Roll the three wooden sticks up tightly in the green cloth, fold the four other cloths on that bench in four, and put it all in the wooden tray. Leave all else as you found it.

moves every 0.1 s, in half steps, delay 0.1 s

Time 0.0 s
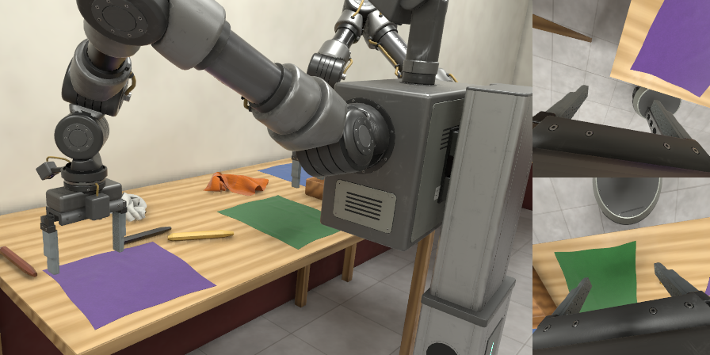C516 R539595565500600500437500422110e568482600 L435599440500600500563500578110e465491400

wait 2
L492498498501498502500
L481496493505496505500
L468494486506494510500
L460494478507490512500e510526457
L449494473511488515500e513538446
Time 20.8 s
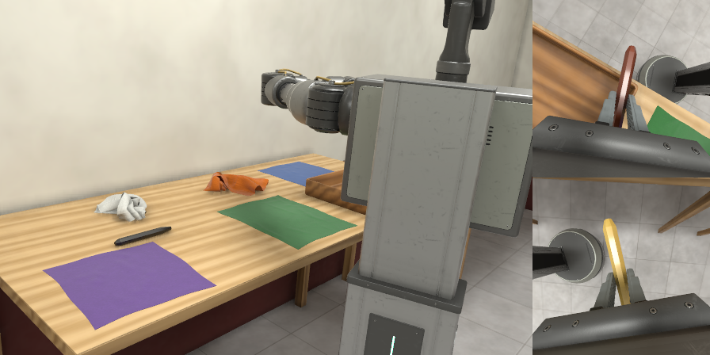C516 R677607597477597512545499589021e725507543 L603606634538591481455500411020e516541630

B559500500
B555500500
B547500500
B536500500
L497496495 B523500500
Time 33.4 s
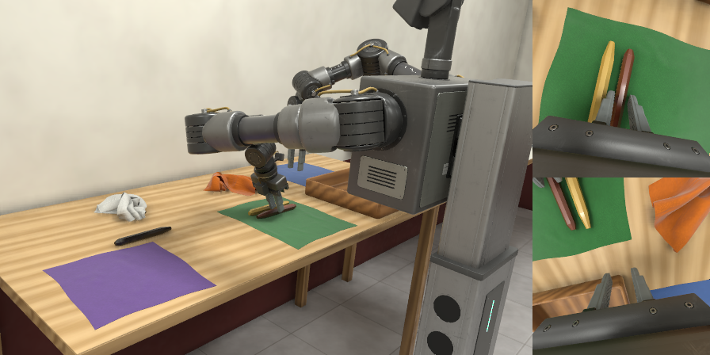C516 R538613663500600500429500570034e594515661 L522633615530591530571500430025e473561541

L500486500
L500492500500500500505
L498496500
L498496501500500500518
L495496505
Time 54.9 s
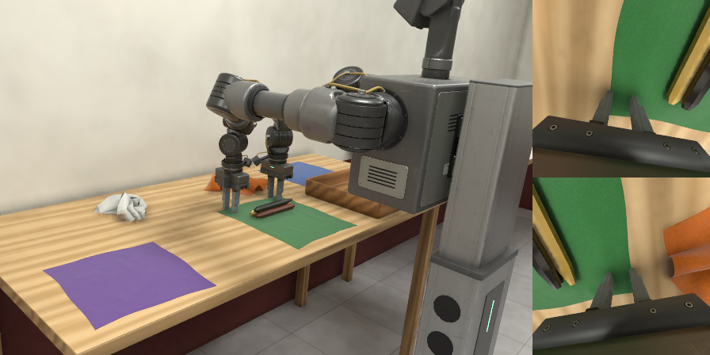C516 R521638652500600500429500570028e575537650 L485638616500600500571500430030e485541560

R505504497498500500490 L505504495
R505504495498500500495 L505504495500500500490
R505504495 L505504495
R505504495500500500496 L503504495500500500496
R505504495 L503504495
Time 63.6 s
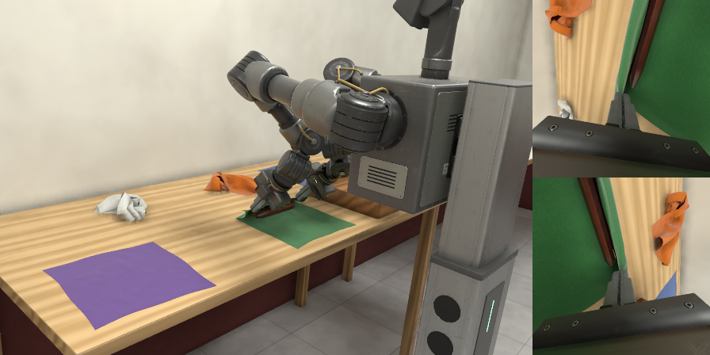C516 R540629634450572549449430550002e565531636 L504628597454576546554565447002e497528570

hold
hold
hold
hold
R502498499 L502498499
R508494494 L506494493e513490507
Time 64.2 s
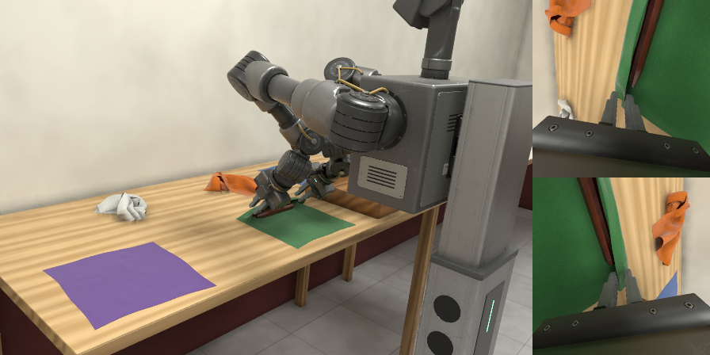C516 R540629634450572549449431551014e566530637 L504628597454576545554565447014e498528570

R514488487 L512488486
R521484482500500498505 L517482481500500498505
R525478481494500492500 L518474478494500492500
R527474484487502486508 L514470475487500486508
R525472490480502481500 L510470476480500483500
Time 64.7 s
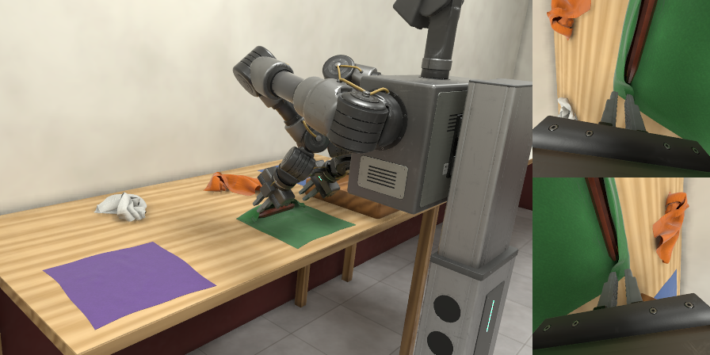C516 R544626631452574547447432551018e564528633 L507625594455577545555563446014e500524571

R523474491477500478500 L510474478477500478500
R522476493475500475500 L507476479475500475500
R523480491475498475503e568458558 L507478479476500473503
R524484487475498475500e560470548 L510482476477500476500
R526486486475500475500 L511486474477500476500
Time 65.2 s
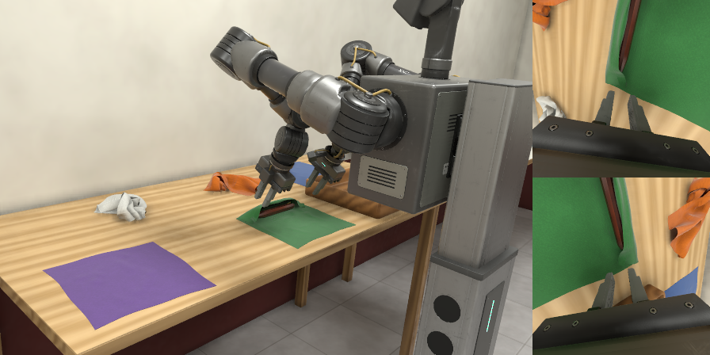C516 R550620629468589533437454562025e579516649 L509618588471592528565540436025e486514556

R528490488477500478500 L512490474477500476500
R525492490478500480500 L512490476479500478500
R521494491481500483500 L509492480482500481500
R516496494487500486500 L508494483487500486500
R511498497492500490500 L505498489492500492500
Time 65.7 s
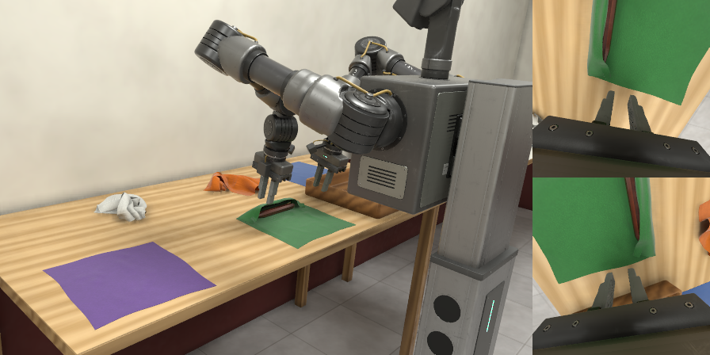C516 R557617625486598513430481569025e592513659 L512615581491599509571513430025e478511545

R507498496493500494500 L504498493495500495500
L500498498497500497500
hold
L500500500
hold
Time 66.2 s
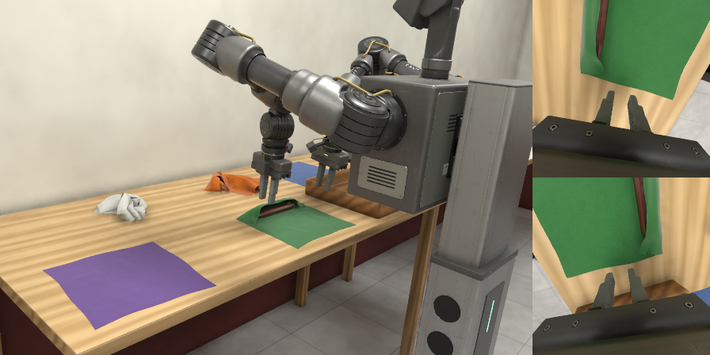C516 R558617625490599510429486569025e593513659 L513615580494600506571508430025e478511544

hold
R505502495500500498500 L507502496e501496502
R512504486499500498500 L515506489499500498500e505496505
R522510470497500495500 L530512477e505504512
R531514456495500495500 L543518465497500497500e509514521
R542518444493500494500 L556522458497500497500e515518530
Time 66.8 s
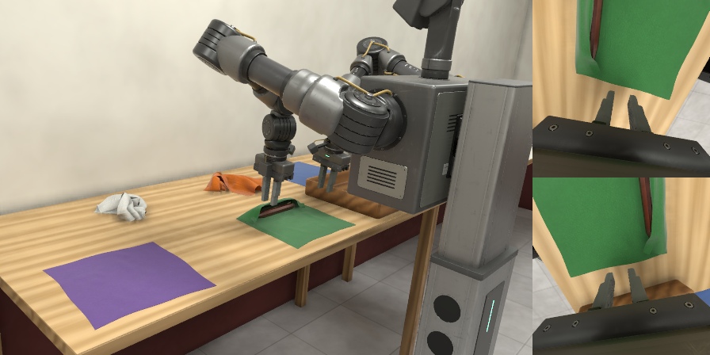C516 R560618622491599509429488570025e591513659 L516616578495600505571507430025e479511546

R548520440492500492497 L561524453495500495497e519522533
R551522436492500492500 L566526450495500495500e522526538
R548524438492500492500 L566528450495500495500e526530544
R540532444494500492500 L558536457497500495500
R531540456495500495500 L545542468497500497500
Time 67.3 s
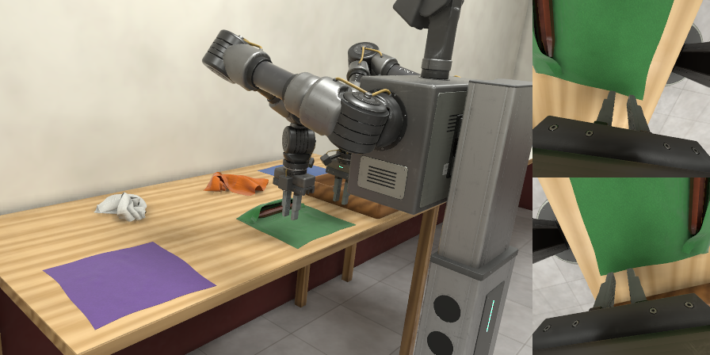C516 R571623607497600502429496570022e584518654 L531622566499600502571502430022e484517555

R517544471 L529544480
R510540484 L519542490
R504528493 L509530496
R501518496 L505520497
R500508498
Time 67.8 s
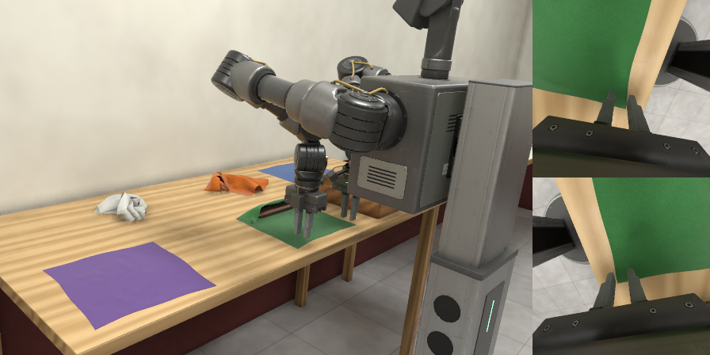C516 R576633600500600500429500570022e577530651 L538633562500600500571500430022e488529563

hold
hold
hold
R500502500 L500502502
R498504500 L500504502
R498508501 L500508500
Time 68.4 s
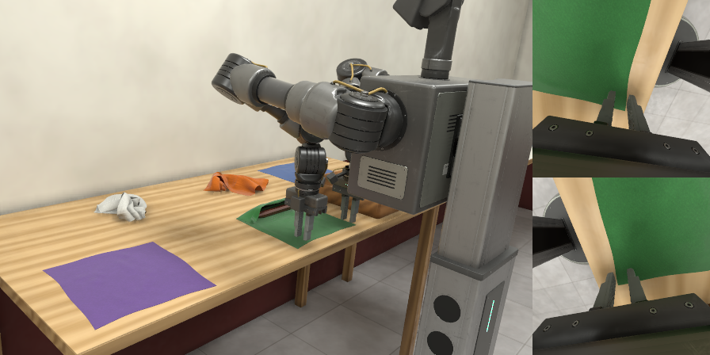C516 R576634600500600500429500570022e577531651 L538634562500600500571500430022e488530563

R498510501 L498510500
R497514503e498506500 L498514501
R497514503e498506500 L498514501
R497512503e501510502 L500514500
R500510502 L500510500
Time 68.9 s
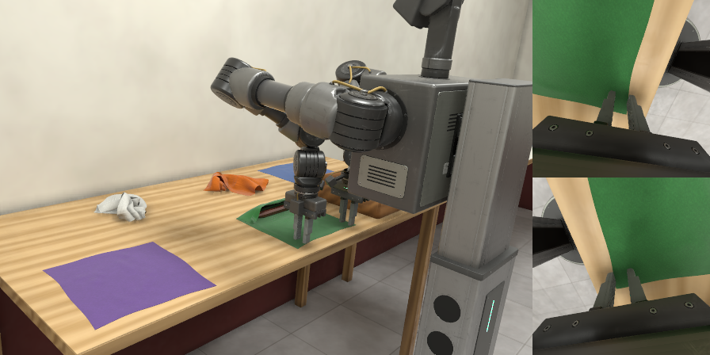C516 R575636601500600500429500570022e577533651 L538636562500600500571500430022e487533563

R500506502 L500506502
R500504500
hold
hold
hold
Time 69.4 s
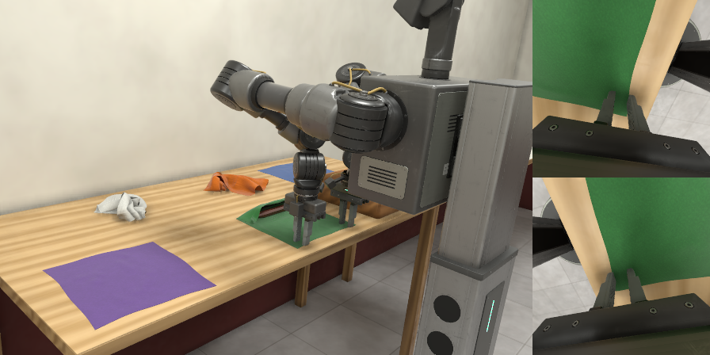C516 R575638601500600500429500570022e577534652 L538638562500600500571500430022e487534563

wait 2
R500504500500500500495 L500504500500500500495
L500504502
R498504501
hold
R497504503500500500495 L498504501500500500495
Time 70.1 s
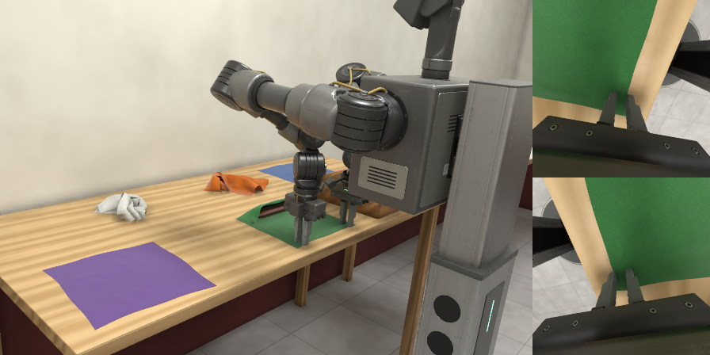C516 R575638601500600500429500570017e577534652 L538638562500600500571500430017e487534562

hold
R497504503500500500497 L495504503500498500497
R495504505
R495504505500500500497 L495504505500500500497
R495504505 L495504505
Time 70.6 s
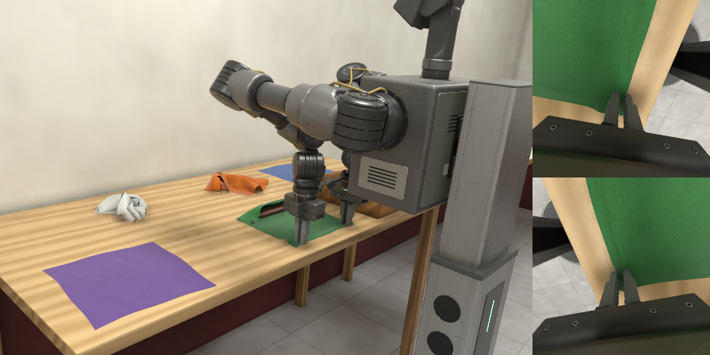C516 R575638601500600500429500570007e578534652 L538638562500600500572500430005e487534562

R495504505 L495504505500500500495
R495504505 L495504505
R497504505
R497504505 L495504505
R497504505
